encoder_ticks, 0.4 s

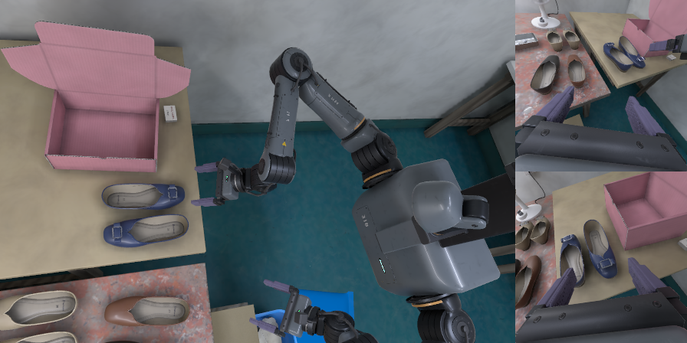R joints 111 54 -110 130 -83 -44 4, 527 -303 158, 74 -25 -62, -32 -95 0, 94. L joints 92 54 -87 143 -49 -37 -53, 442 58 185, 65 -52 -54, -62 -78 0, 94. Torso joints 294. Base. Camera 719 7 1173, -34 -28 -90, -92 28 26
3316,2665,799,3526,1102,1553,2091,94,3094,2664,1055,3673,1489,1627,1441,94,294,0,0,2048

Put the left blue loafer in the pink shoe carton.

3289,2706,794,3454,1285,1595,1893,59,3094,2663,1056,3673,1488,1627,1442,94,293,0,0,2048
